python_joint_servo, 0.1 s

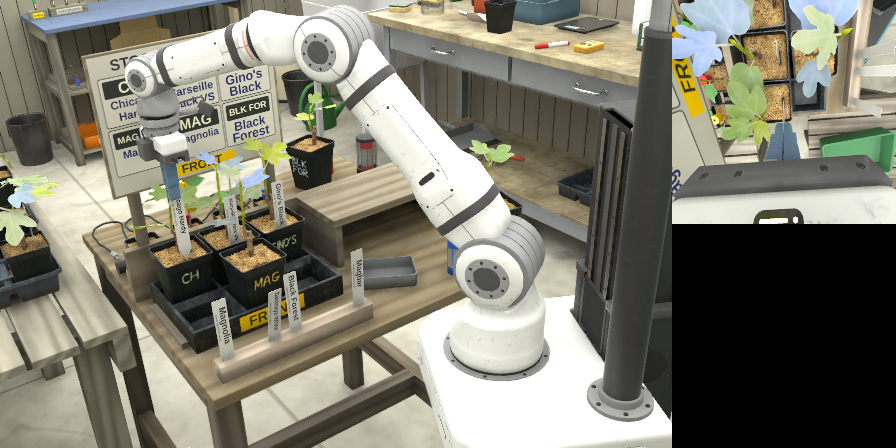R joints 33 34 73 0 73 -62, 577 -341 265, -1 1 -100, -47 88 1, 0. Torso joints 481. Base. Camera 353 945 822, -5 -89 -45, -99 9 -7
arm.servo_j([0.584, 0.598, 1.270, 0.002, 1.281, -1.079])
arm.gripper.move(0.000)
torso.move(0.481)
base.move(0.000, 0.000, 0.000)

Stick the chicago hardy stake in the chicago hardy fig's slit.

arm.servo_j([0.586, 0.607, 1.282, 0.002, 1.260, -1.071])
